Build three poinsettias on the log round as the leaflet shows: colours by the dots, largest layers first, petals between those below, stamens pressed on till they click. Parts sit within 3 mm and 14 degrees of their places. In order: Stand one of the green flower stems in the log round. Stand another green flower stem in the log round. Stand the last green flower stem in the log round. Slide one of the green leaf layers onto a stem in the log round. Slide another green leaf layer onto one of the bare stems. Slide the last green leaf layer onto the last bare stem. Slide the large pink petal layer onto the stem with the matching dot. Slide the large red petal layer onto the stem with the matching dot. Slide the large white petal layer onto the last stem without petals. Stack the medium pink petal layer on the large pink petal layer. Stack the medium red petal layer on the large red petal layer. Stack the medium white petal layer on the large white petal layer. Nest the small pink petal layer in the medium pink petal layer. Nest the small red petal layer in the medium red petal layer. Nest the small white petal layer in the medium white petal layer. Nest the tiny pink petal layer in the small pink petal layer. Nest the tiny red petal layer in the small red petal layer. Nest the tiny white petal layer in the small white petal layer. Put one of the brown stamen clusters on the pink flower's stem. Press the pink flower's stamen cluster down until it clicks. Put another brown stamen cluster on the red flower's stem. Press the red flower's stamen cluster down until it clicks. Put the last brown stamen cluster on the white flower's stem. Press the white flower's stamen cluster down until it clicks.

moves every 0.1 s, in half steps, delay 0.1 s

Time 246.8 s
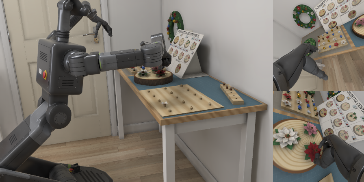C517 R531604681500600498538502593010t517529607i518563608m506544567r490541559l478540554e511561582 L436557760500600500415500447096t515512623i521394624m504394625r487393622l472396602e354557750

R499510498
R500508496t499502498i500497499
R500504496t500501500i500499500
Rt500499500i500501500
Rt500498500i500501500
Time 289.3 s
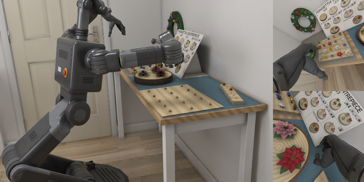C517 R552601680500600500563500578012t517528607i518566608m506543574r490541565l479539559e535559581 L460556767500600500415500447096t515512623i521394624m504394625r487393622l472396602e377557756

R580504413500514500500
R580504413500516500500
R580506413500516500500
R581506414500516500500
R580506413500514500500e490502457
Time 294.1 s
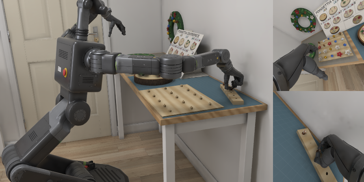C517 R616618612500600499587500549001t517533607i519557608m506543574r490541566l479539559e531569555 L460557767500600500415500447096t515512623i521394624m504394625r487393622l472396602e377556756

Rt500501498i500498498m500500498r500500498l500500498
Rt501503498i501496498m500500497r500500497
Rl500500497
Rm500500497r500500497
R499494498t500502499i500497498l500501498
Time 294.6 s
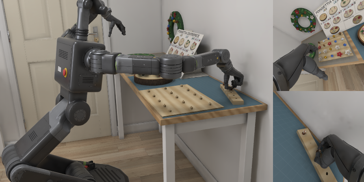C517 R616618612500600499587500549001t518534606i519556608m506543571r490541563l479539557e531569555 L460557767500600500415500447096t515512623i521394624m504394625r487393622l472396602e377556756

R499490498m500501498
R497482499
R497476499
R497470499
R499468498
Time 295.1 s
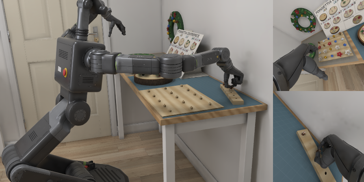C517 R616615612500600499587500549001t518534606i518556608m506544568r490541561l478540555e531568555 L460557767500600500415500447096t515512623i521394624m504394625r487393622l472396602e377556756

R499474498
hold
hold
hold
R489494506
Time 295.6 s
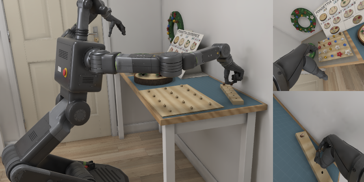C517 R616611612500600499587500549001t518534606i518556608m506544568r490541561l478540555e531567555 L460557767500600500415500447096t515512623i521394624m504394625r487393622l472396602e377556756

R478488514
R459480529502498499500
R443476542502494499500e496486484
R426472557e493484483
R417472564500492500500e498484492
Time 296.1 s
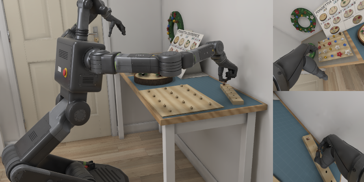C517 R608608619501600500586499551001t518534606i518556608m506544568r490541561l478540555e530565552 L460557767500600500415500447096t515512623i521394624m504394625r487393622l472396602e377557756

R411474570502490499500e496490493
R411482570502488499500e499494498
R409484571503488501500t500503498i501496498e501494506
R409490571503488501500m500500499r499501499l501500499e505496513
R407488572502488499500e506496515
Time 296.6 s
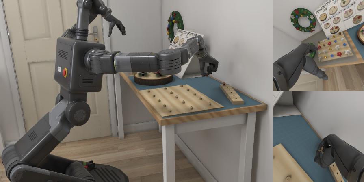C517 R585603637502600502581497559001t518534606i519556608m506544568r490541561l478540555e529562551 L460556767500600500415500447096t515512623i521394624m504394625r487393622l472396602e377556756

R406492570502488499500m500500498r500501498e509496525
R407490572502486499500l500500499e510492531
R409488571502488499500
R409492571502488499500t499502499
R409490571502488499500m500500501
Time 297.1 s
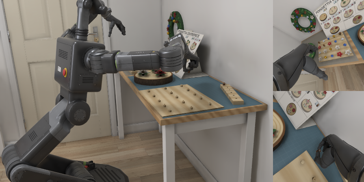C517 R565601653503600503575496566001t518534606i519556608m506544566r490542559l478540554e531561556 L460557767500600500415500447096t515512623i521394624m504394625r487393622l472396602e377556756

R407492572502488499500r500500501l500500501
R408490569502488499500t500502499e511488562
R408490569502488499500m500500501e510484568
R411490567502490499500e507484571
R417490564502492499500e506488572
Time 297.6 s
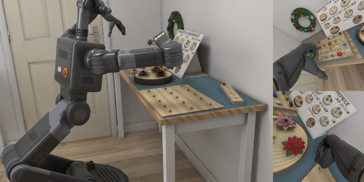C517 R541599672504600504568494573001t517534606i519556608m506544568r490542560l478540555e534559573 L460557767500600500415500447096t515512623i521394624m504394625r487393622l472396602e377557756

R428490556502494499500
R446494539
R465494524500496500500
R484496509
hold
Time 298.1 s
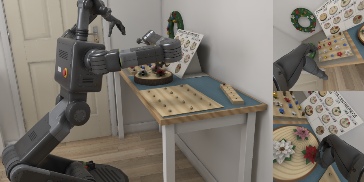C517 R529598682504600505565494576001t517534606i519556608m506544568r490542560l478541555e535557584 L460557767500600500415500447096t515512623i521394624m504394625r487393622l472396602e378557756

hold
hold
R499498498
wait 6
R500498496
hold
hold
R501498497
hold
